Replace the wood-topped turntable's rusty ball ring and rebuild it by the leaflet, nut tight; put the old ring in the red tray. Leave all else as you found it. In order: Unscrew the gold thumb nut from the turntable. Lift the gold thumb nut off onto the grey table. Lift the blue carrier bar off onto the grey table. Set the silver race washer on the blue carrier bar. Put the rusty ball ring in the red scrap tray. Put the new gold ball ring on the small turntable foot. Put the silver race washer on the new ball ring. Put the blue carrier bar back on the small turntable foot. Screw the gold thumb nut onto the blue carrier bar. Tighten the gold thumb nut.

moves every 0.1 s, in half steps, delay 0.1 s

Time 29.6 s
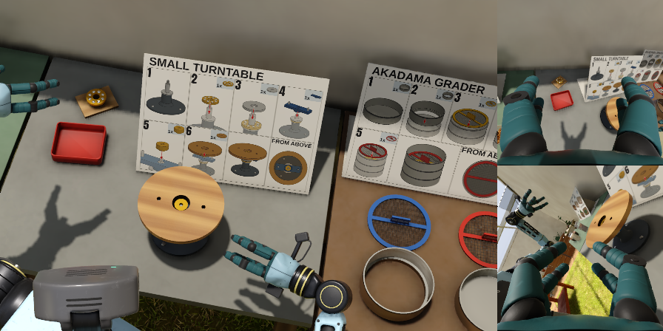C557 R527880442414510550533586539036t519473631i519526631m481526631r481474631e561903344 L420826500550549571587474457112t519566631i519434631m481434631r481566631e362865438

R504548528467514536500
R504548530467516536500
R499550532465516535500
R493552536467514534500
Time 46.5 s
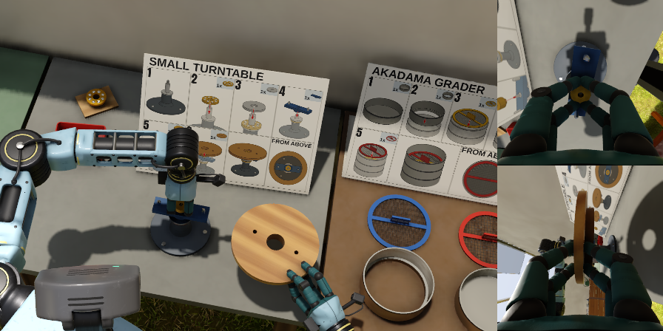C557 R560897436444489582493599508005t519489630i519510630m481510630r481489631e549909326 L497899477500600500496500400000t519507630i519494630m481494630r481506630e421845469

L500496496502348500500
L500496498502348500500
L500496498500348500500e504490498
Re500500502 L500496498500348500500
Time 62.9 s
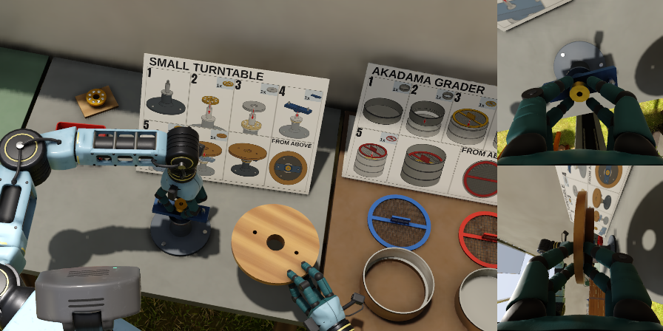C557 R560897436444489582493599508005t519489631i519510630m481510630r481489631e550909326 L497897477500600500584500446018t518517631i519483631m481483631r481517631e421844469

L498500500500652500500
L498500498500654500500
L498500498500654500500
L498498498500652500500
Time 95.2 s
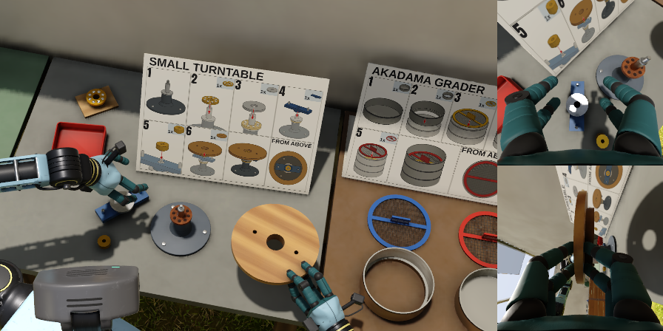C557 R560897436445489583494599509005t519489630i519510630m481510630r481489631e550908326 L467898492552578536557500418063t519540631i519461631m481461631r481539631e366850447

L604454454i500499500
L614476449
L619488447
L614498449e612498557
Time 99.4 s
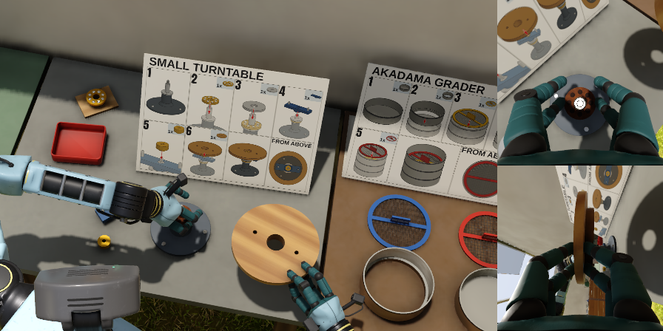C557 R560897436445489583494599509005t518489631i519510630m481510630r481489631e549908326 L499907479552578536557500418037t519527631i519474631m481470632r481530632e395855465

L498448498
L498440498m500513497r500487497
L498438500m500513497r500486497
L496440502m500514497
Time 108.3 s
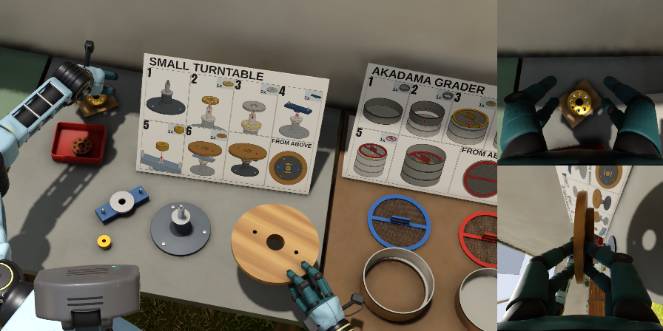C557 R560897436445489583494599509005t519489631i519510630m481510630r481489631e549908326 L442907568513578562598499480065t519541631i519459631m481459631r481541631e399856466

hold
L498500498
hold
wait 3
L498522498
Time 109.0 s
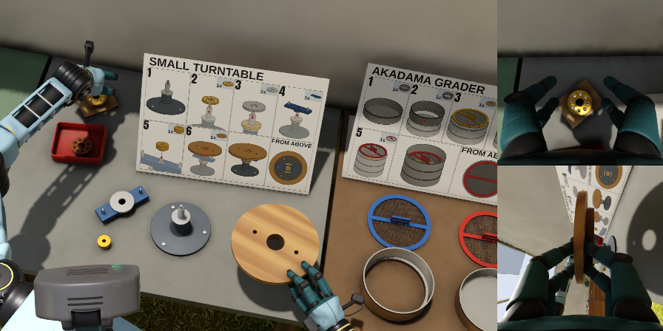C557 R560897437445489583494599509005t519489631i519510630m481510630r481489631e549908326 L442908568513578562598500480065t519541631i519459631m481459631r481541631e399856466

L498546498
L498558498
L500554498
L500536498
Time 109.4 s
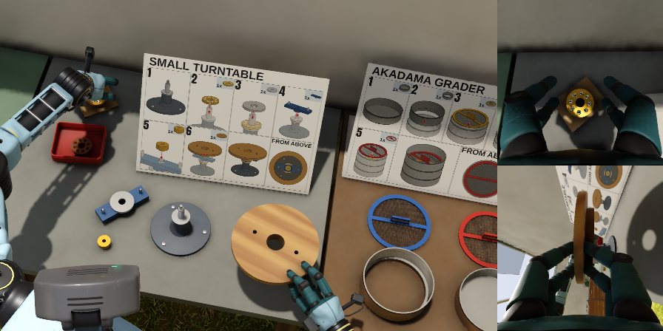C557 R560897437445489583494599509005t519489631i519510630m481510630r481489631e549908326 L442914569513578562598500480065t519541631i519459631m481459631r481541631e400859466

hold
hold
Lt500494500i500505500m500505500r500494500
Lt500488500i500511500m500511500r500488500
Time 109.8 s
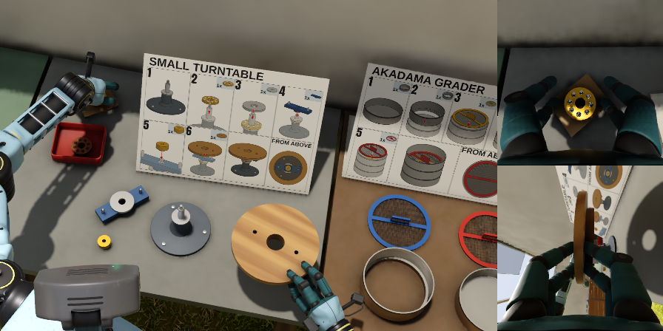C557 R560897436445489583494599509005t519489631i519510630m481510630r481489631e549908326 L442918569513578562598500480065t519540631i519459631m481459631r481541631e402860466

Lt500488500i500511500m500511500r500488500
Lt500495500i500510500m500510500r500494500
Lt500496500i500505500m500505500r500495500
Lt500497499i500505499m500505499r500495499
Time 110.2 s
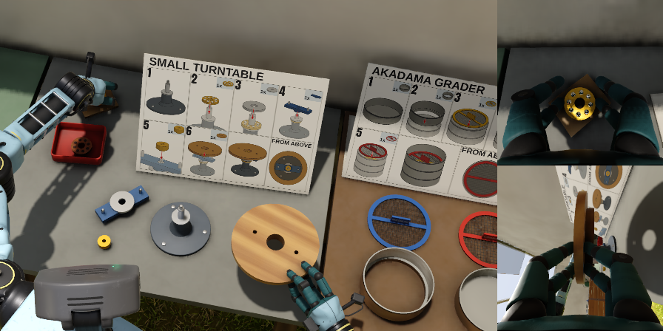C557 R560897436445489583494599509005t519489631i519510630m481510630r481489631e549908326 L442918569513578562598500480043t519529631i519470632m481469632r481531631e402861466

Lt500489497i500516495m500518495r500482496
Lt500482494i500527490m500530489r500470490
Li500524491m500530489r500470490
Lt500509503i500488503m500503500r500496500
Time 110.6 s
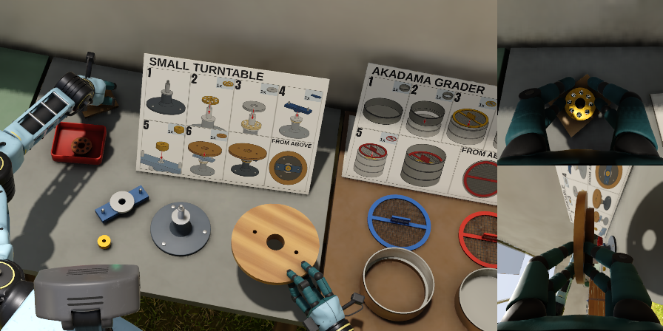C557 R560897437445489583494599509005t519489631i519510630m481510630r481489631e549908326 L442918569513578562598500480016t519518628i519485628m481471631r481530631e402861466

Lm500503500
Lm500504500r500494500
Lm500506500
Lr500492499
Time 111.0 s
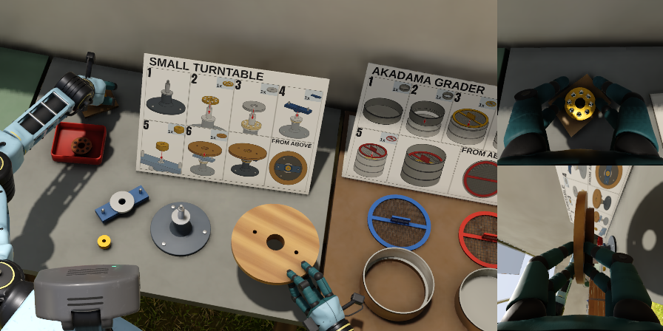C557 R560897436445489583494599509005t519489631i519510630m481510630r481489631e549908326 L442918569513578562598500480034t519526631i519476630m481470631r481531632e402861466

Li500499501m500508499r500492499
L498494498r500491499
L498470498m500509498r500490498
L498438496m500510498
L501400492r500489498
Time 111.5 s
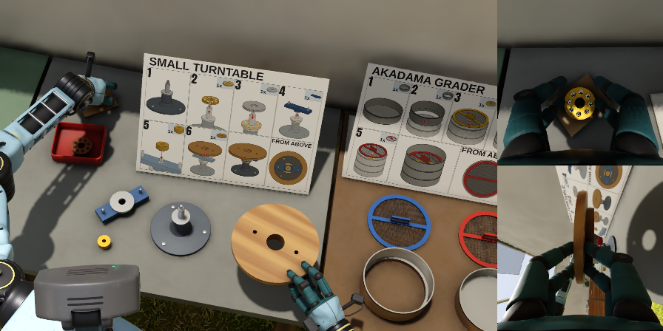C557 R560897437445489583494599509005t519489631i519510630m481510630r481489631e549908326 L442917569513578562598500480037t519527631i519474631m481470632r481530632e402860466

L503376482500502500500m500511498
L513372459500508500500m500512498r500488498
L525384432500514500500r500487497
L536414401500520500500m500513497
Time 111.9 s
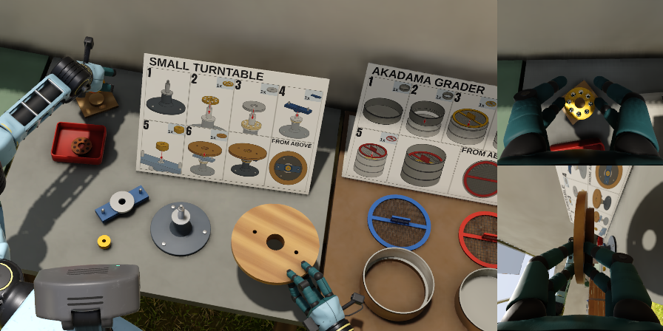C557 R560897437445489583494599509005t519489631i519510630m481510630r481489631e549908326 L442901567514577562598500479037t519527631i519474631m481470632r481530632e396854466

L546446379500526500500m500514497r500486497
L551470366498530500500r500486497
L553484362498532502500m500515497r500485497
L557492360498532502500m500516496r500485496
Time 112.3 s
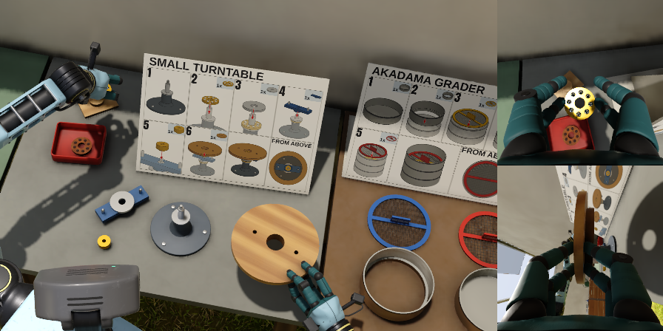C557 R560897436445489583494599509005t519489631i519510630m481510630r481489631e549908326 L448890553520577561595500469037t519527631i519474631m481470632r481530632e385851461

L561496360498532500500r500484496
L567498361498532500500m500517496
L571498365498532500500r500483496
L577498368498532500500m500518495e498494500
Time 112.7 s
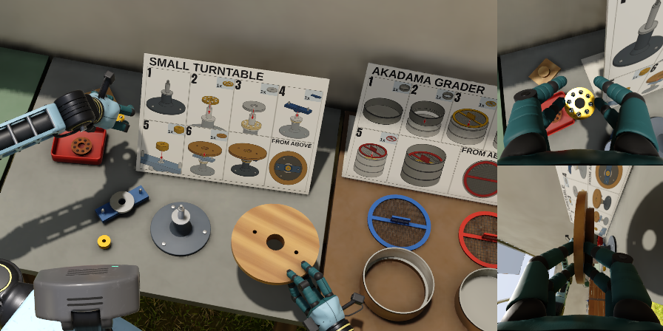C557 R560897436445489583494599509005t519489631i519510630m481510630r481489631e549908326 L459889529530577556588501452037t519527631i519474631m481470632r481530632e378850457

L580498372498532500500r500482495
L588500375498532500500m500519495r500481495
L592502379498532500500m500519495
L596502381498532500500m500520495r500480495
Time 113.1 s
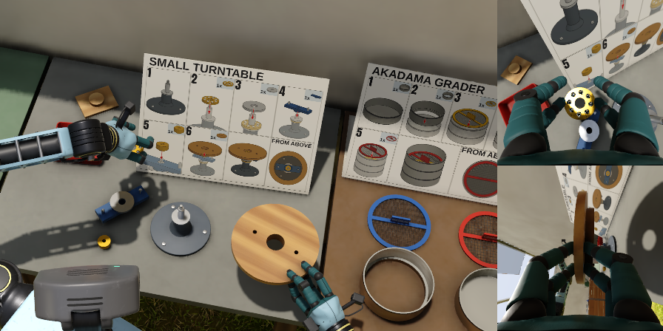C557 R560897436445489583494599509005t519489631i519510630m481510630r481489631e549908326 L472888509539577550578501438037t519527631i519474631m481470632r481530632e378850457

L598502383498532500500m500521494r500480494
L598502383498532500500r500479494
L593504389498530500500e572502532
L576516408498524500500m500522494r500478494
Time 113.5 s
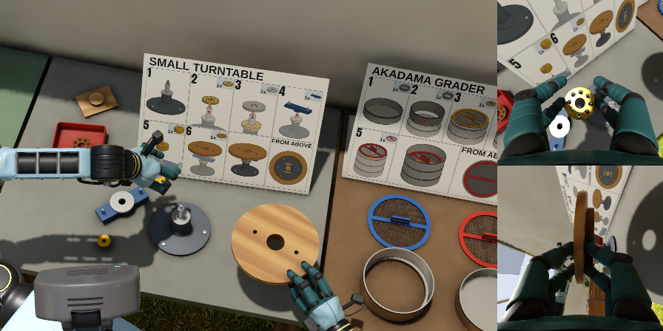C557 R560897437445489583494599509005t519489631i519510630m481510630r481489631e549908326 L488889491547578542567501426037t519527631i519474631m481470631r481529632e386851462

L554528432500518500500m500523493r500478493
L529526460r500477493
L514516479500506498500m500524493
Lr500476493
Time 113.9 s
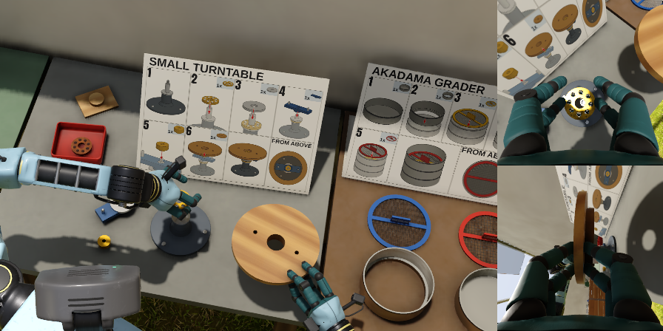C557 R560897436445489583494599509005t519489631i519510630m481510630r481489631e549908326 L499892480551578537558501419037t519527631i519474631m481471631r481529631e394852465

Lm500525492r500476492
hold
Lr500475492
Lm500526492
Lm500527491r500474492
L498498500r500474491
Lr500473491
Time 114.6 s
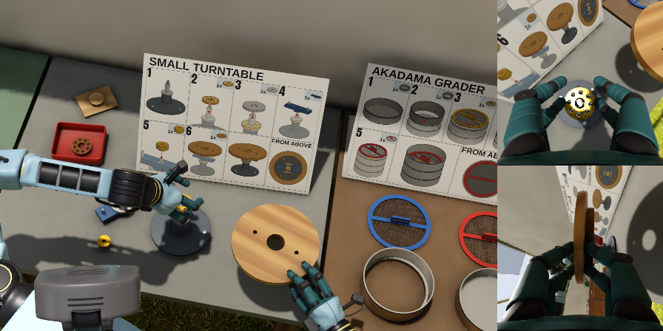C557 R560897436445489583494599509005t519489631i519510630m481510630r481489631e549908326 L500893479552577536557500418037t519527631i519474631m481471631r481529631e395853466

Lm500528490
L498498500
Lm500529490r500472490
hold
Lm500530490r500471490
Lm500530489
L496506498r500470489
L496516498m500531489
L496526498r500469489
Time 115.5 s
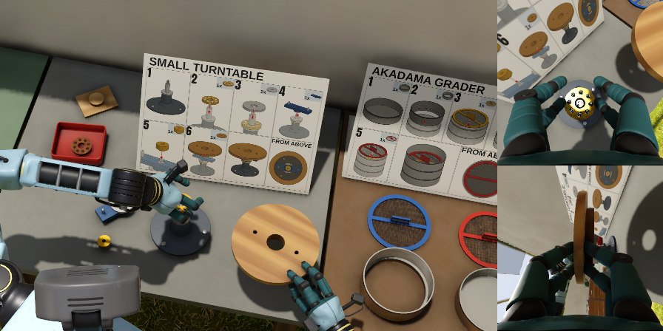C557 R560897436445489583494599509005t519489631i519510630m481510630r481489631e549908326 L500894479552577536557500418037t519527631i519474631m481471631r481529631e395853465

L496530498
Rt499531480 L496524498m500532488r500469488
L498514498r500468488
Lm500533488
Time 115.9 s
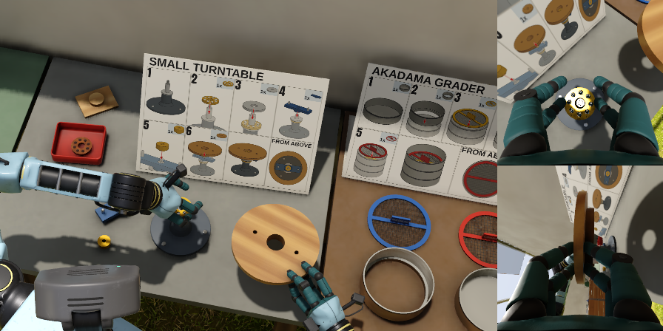C557 R560897436445489583494599509005t519489631i519510630m481510630r481489631e549908326 L499898479552577536557500418037t519527631i519474631m481471631r481529631e394854465

Lr500467488
L498500498m500534487r500467487
hold
Lr500466487
L498508498m500535486
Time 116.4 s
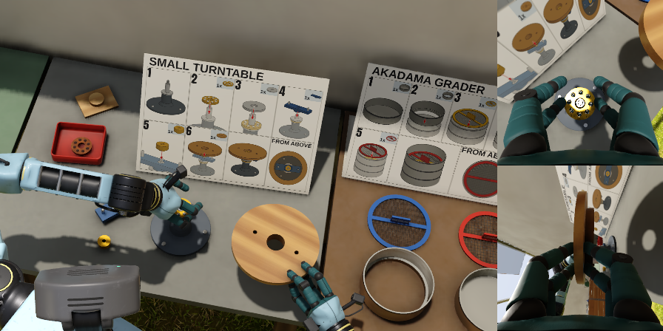C557 R560897436445489583494599509005t518489631i519510630m481510630r481490631e549908326 L499899479552577536557500418037t519527631i519474631m481471631r481529631e394855465

L498526498r500465486
L498540498
L498544498m500536486
L498536498m500536485r500464485
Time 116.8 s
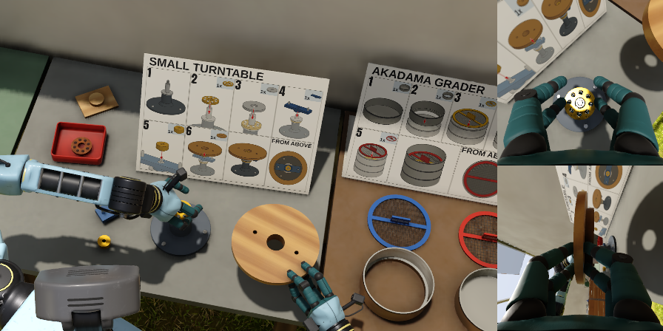C557 R560897436445489583494599509005t518489631i519510630m481510630r481490631e549908326 L499901479552577536557500418037t519527631i519474631m481471631r481529631e395856465

Lm500537485
Lt500512500i500487500m500526491r500475491
L498502498t500514500i500485500m500522492r500479492
Lm500520493r500481493
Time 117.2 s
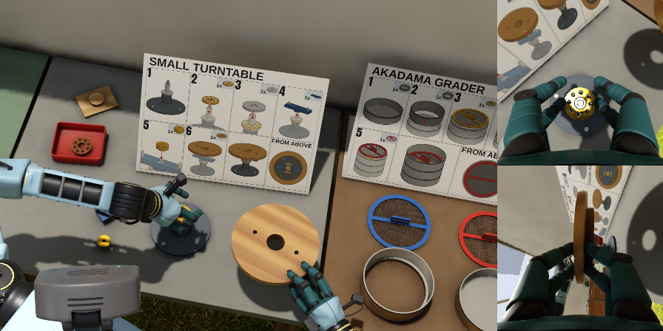C557 R560897436445489583494599509005t518489631i519510630m481510630r481490631e549908326 L499907479552577536557500418042t519529631i519471631m481471631r481529631e395858465

Lt500505500m500518494r500483494
Lm500516495r500484495
Lm500514496r500486496
Lm500511497r500488497
Lm500509498r500490498
Lm500508498r500492499
Lm500506499r500495499
Lm500504499r500497500
Lm500502500r500498500
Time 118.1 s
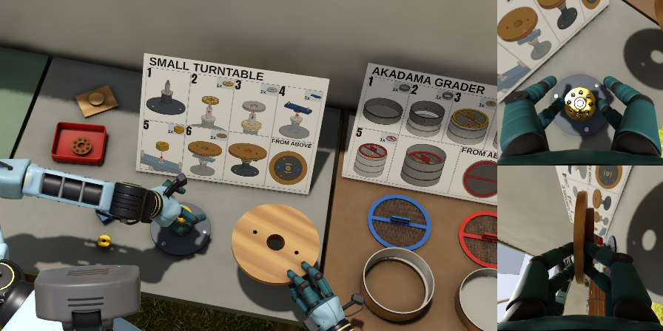C557 R560897436445489583494599509005t518489631i519510630m481510630r481490631e549908326 L499907479552577536557500418065t519541631i519459631m481469630r481531631e395858465

Lm500499500r500500501
Lm500498500r500502500
Lm500496500r500503500
Lm500495500r500505500
Lm500493501r500507501
Lm500493501r500507501
Lr500505500
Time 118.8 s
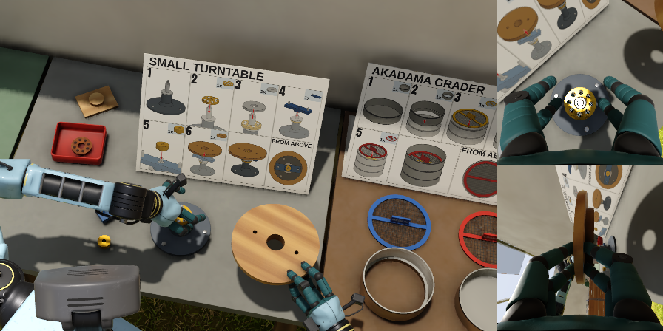C557 R560897436445489583494599509005t518489631i519510630m481510630r481490631e549908326 L499907479552577536557500418065t519541631i519459631m481463631r481537631e395858465

hold
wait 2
L498468498t500502500i500498500m500498500r500502500
L496436500
L484408505r500502500
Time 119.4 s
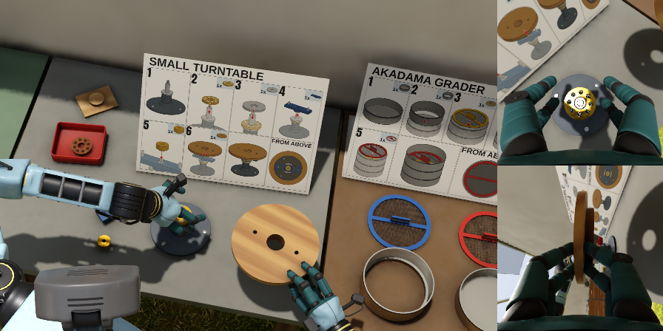C557 R560897436445489583494599509005t518489631i519510630m481510630r481490631e549908326 L499906479552577536557500418066t519541631i519459631m481459631r481541631e395858465

L467400513
L430426527
L396460542
L371492552
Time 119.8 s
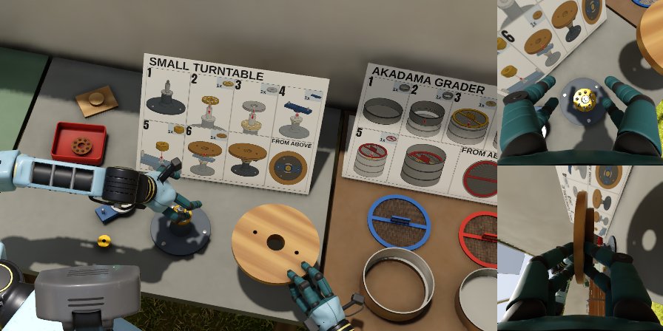C557 R560897436445489583494599509005t518489631i519510630m481510630r481490631e549908326 L495892481552577536557500418069t519542631i519458631m481458631r481543631e390853464

L363514555
L372544550
L390570543500500502500
L423586530
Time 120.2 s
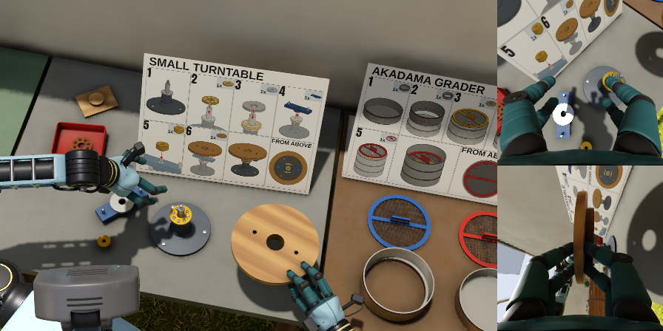C557 R560897436445489583494599509005t518489631i519510630m481510630r481490631e549908326 L477892488552577536557500418069t519542631i519457631m481458631r481543631e372851452

L455586516
L477562506
L490534501
hold
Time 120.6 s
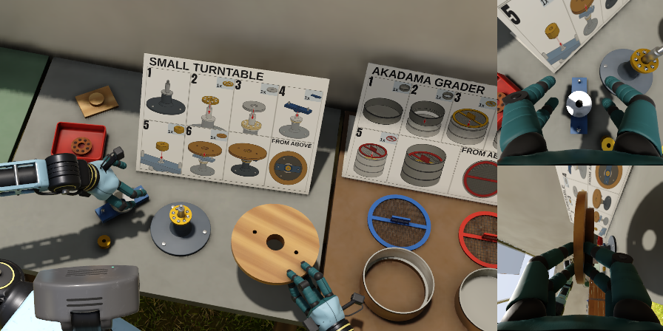C557 R560897437445489583494599509005t518489631i519510630m481510630r481490631e549908326 L465906493552578536557500418069t519542631i519457631m481458631r481543631e366852446

hold
L500500496
hold
hold
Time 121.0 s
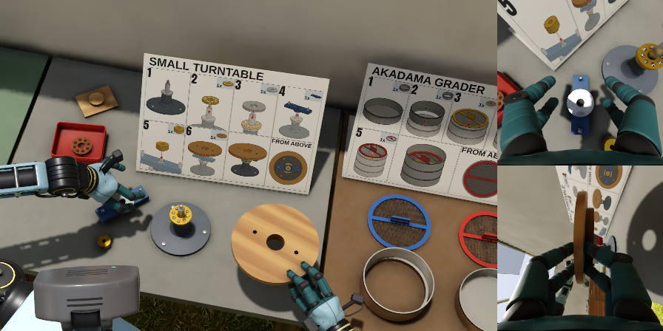C557 R560897436445489583494599509005t518489631i519510630m481510630r481490631e549908326 L465908493552578536557500418069t519542631i519457631m481458631r481543631e366852446

L500524498
L500548498
L498560498
L498556498
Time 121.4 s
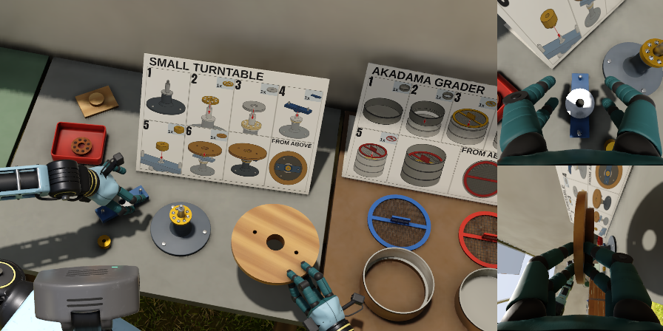C557 R560897436445489583494599509005t518489631i519510630m481510630r481490631e549908326 L465912493552578536557500418069t519542631i519457631m481458631r481543631e366853447

L498538496
Rt501531480i499459468m499457465
hold
Lt500494500i500505500m500505500r500494500
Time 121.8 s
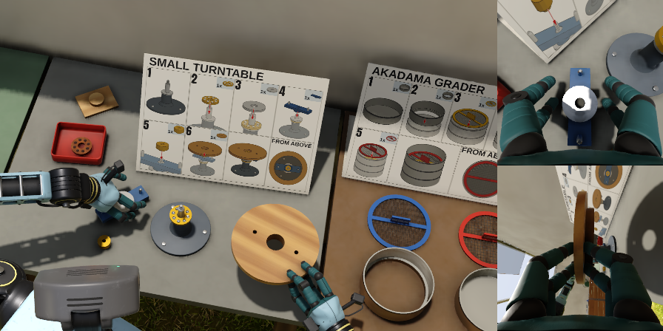C557 R560897436445489583494599509005t519489631i519510630m481510630r481489631e549908326 L465918492552578536557500418069t519542631i519457631m481458631r481543631e367854448

Lt500497500
Lt500484498i500525496m500525496r500475496
Lt500495500i500505500m500505500r500495500
Lt500495500i500503500
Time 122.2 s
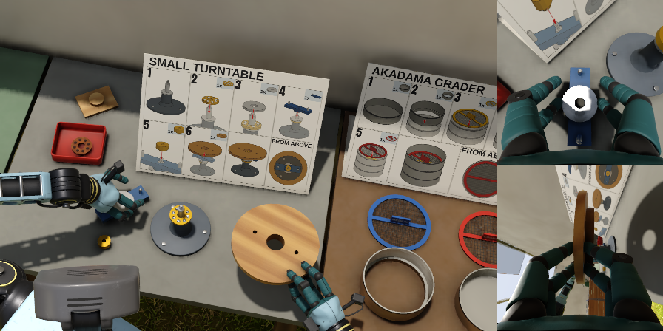C557 R560897436445489583494599509005t519489631i519510630m481510630r481489631e549908326 L465918492552578536557500418045t519532631i519471630m481467631r481533631e367854448

Lm500502500r500498501
Lt500499500m500504500r500496500
Lm500505500
Lr500496500
Lm500505499r500495500
Lm500506499
Lr500494499
Lm500506499
Lm500507499
Lr500493499
L500484498m500508499
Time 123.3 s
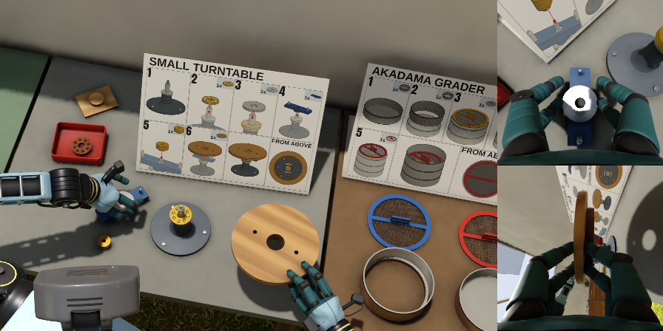C557 R560897436445489583494599509005t519489631i519510630m481510630r481489631e549908326 L465918492552578536557500418046t519531631i519469631m481467631r481533631e367854448

L500454498
L502418498r500492499
L504384496m500509499
L521372488r500491499
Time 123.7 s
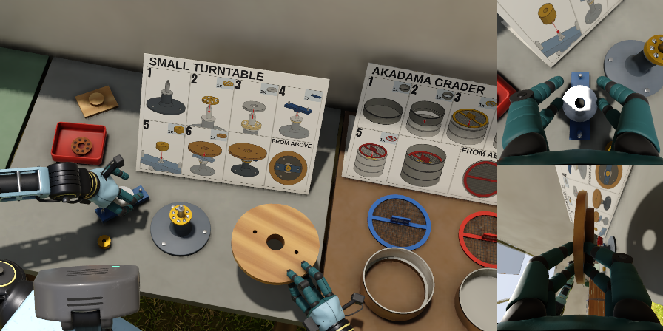C557 R560897437445489583494599509005t519489631i519510630m481510630r481489631e549908326 L465911493552578536557500418046t519531631i519469631m481467631r481533631e367853447

L548376476e526482530
L581400462m500510498e556486555
L608434452r500490498
L627464444
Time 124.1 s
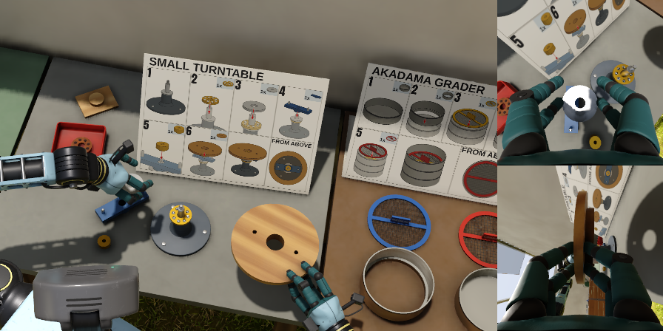C557 R560897436445489583494599509005t519489631i519510630m481510630r481489631e549908326 L473893489552578536557500418046t519531631i519469631m481467631r481533631e369850450

L635484441m500510498r500489498
L623502444m500511498
L594520455r500489498
L561526469r500488498
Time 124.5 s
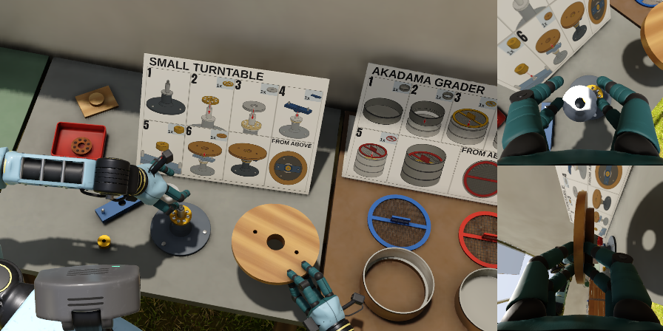C557 R560897437445489583494599509005t519489631i519510630m481510630r481489631e549908326 L494891481551578536557500418046t519531631i519469631m481467631r481533631e387851462

L531520482m500512498
hold
Lr500487498
L498500498m500513498
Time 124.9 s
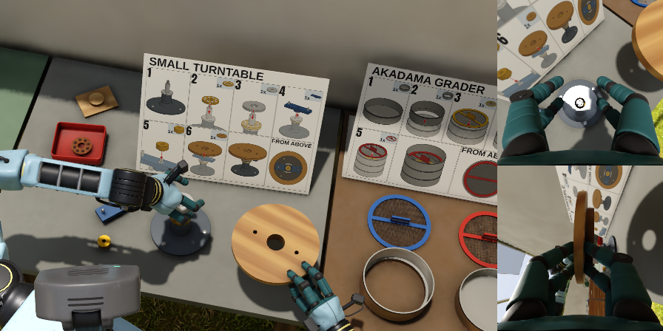C557 R560897436445489583494599509005t519489631i519510630m481510630r481489631e549908326 L500894479551578536557500418046t519531631i519469631m481467631r481533631e395853466

hold
hold
L496510498m500514498r500486498
L496520498
L496528498r500486497
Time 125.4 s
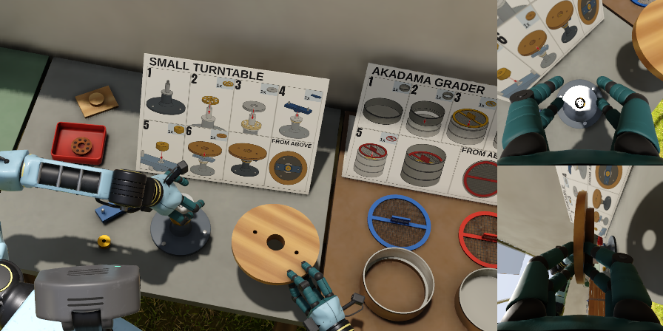C557 R560897436445489583494599509005t519489631i519510630m481510630r481489631e549908326 L500895479552578536557500418046t519531631i519469631m481467631r481533631e395854465

L496528500r500485497e496502500
L496520500m500515498e498500500
L498510498r500485497
Lm500515497
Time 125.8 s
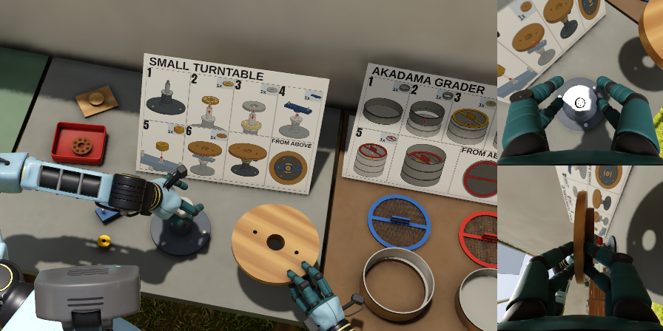C557 R560897436445489583494599509005t519489631i519510630m481510630r481489631e549908326 L499899479552578536557500418046t519531631i519469631m481467632r481533631e395854465

L498500498m500516497r500484497
hold
hold
L498512498
L498524498m500517496r500483496
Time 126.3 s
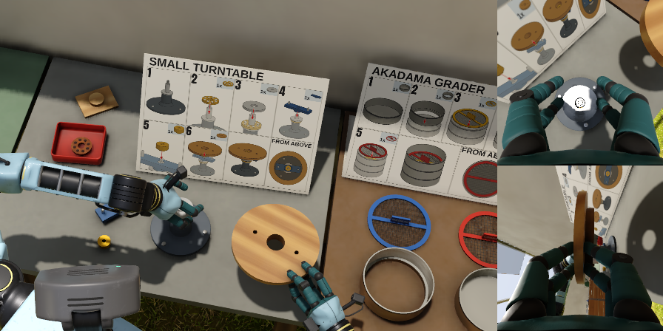C557 R560897436445489583494599509005t519489631i519510630m481510630r481489631e549908326 L499899479552578536557500418046t519531631i519469631m481467632r481532631e395854465

L498532498
L498528498
L498518498m500517496
Lt500506500i500494500m500511497r500489498
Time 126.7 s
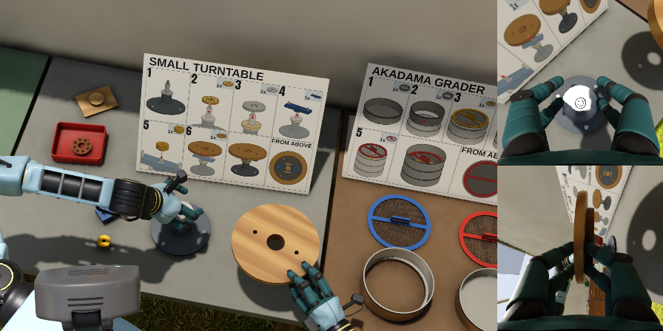C557 R560897436445489583494599509005t519489631i519510630m481510630r481489631e549908326 L499904479552578536557500418046t519531631i519469631m481468631r481532631e395856465

Lt500512500i500488500m500504498r500496499
Lm500502499r500498499
Lm500501499r500500499
Lm500499500r500501500
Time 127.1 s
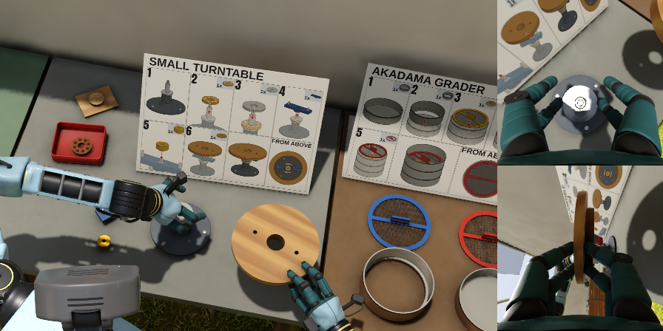C557 R560897436445489583494599509005t519489631i519510630m481510630r481489631e549908326 L499905479552578536557500418066t519542631i519459631m481466631r481534631e395857465

Lm500498500r500502500
Lm500496500r500504500
Lm500494500r500506500
Lm500493500r500507500
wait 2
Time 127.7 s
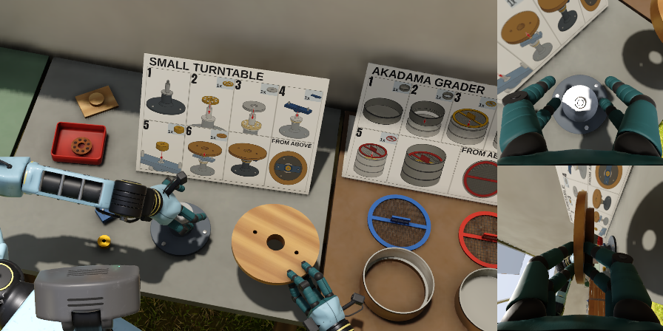C557 R560897436445489583494599509005t519489631i519510630m481510630r481489631e549908326 L499905479552578536557500418069t519543631i519457631m481460631r481540631e395857465

hold
L500468498t500495500i500505500m500506500r500494500
L496438500r500494500
L479416508t500495500i500505500
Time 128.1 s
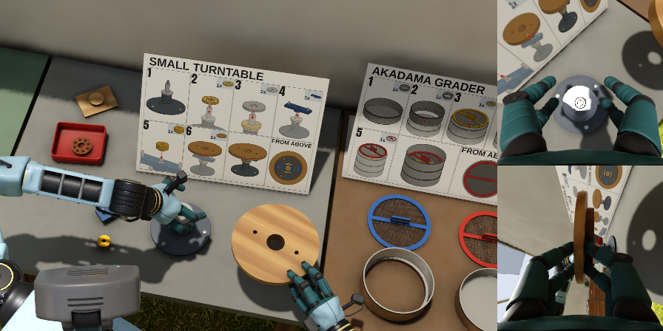C557 R560897436445489583494599509005t519489631i519510630m481510630r481489631e549908326 L499903479552578536557500418065t519540631i519459631m481460631r481540631e395856465

L452414518t500495500i500505500m500504500r500496500
L417440532t500496500i500507500m500507500r500493500
L388470543t500486497i500521496m500522496r500478496
L369500552t500495500i500507500m500507500r500493500
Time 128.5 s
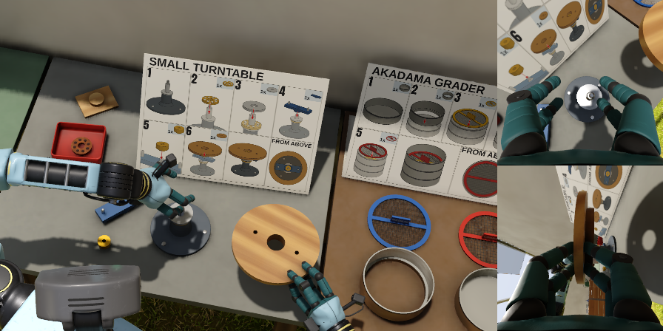C557 R560897436445489583494599509005t519489631i519510630m481510630r481489631e549908326 L491891482552578536557500418051t519534631i519467631m481467631r481533631e389852463

L365522556t500503501i500496501m500495501r500505501
L378554548
L401582540
L434596525i500497500
